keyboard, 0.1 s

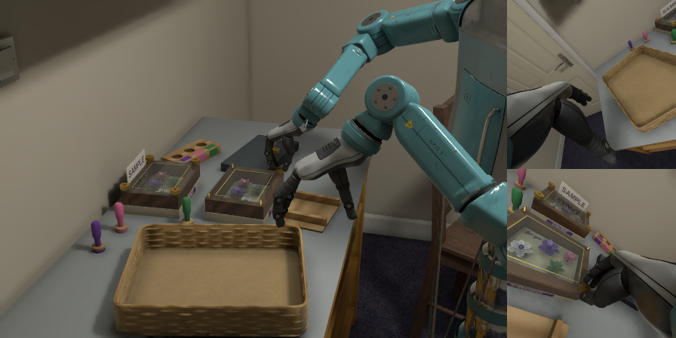R 67 679 1493, 0 100 1, -80 0 61, 17, tips 15 33 125, 24 64 126, 6 65 126. L 99 491 885, 0 100 0, 100 0 8, 96, tips 15 12 123, 21 -106 124, 4 -106 125. Base. Camera 1547, 0 42 91, 100 1 0

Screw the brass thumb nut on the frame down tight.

R> x17 thumb 0 2 0 index 0 -2 0 middle 0 -2 0
